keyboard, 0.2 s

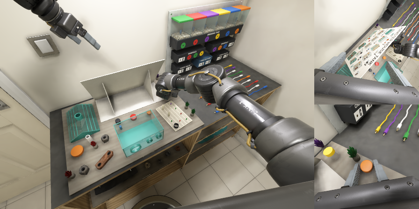R 98 613 657, 28 64 72, 93 0 -36, 37. L -281 236 534, 31 86 40, 85 -6 -53, 110. Base. Head -9 49. Camera 1464, 0 75 66, 100 0 0

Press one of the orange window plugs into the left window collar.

R> s1 x33
